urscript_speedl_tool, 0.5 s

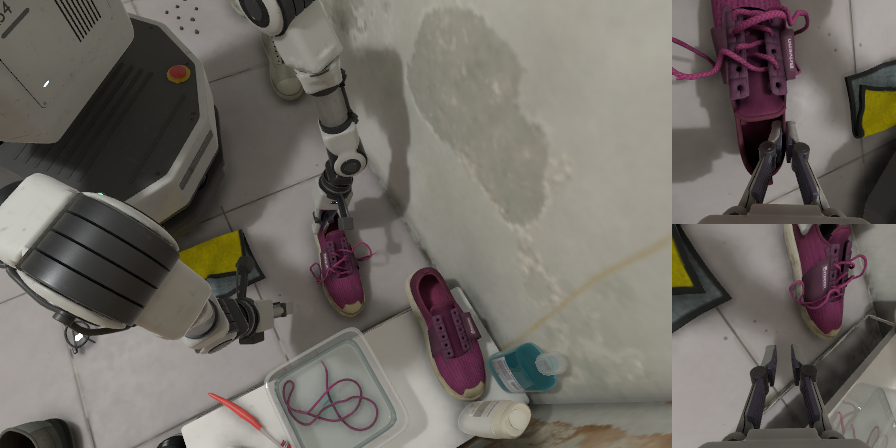R -65 853 187, 43 85 32, 90 -44 -4, 18. L 11 884 382, -21 93 -29, -95 -27 -16, 4. Camera 947, 5 91 40, 100 -5 0

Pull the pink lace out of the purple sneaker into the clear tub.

speedl(in_tool([0.024, 0.074, -0.017, 0.00, 0.12, 0.68]), a=5) # right
rq_move(206) # right
speedl(in_tool([0.000, 0.000, 0.000, 0.00, 0.00, 0.00]), a=5) # left
rq_move(254) # left
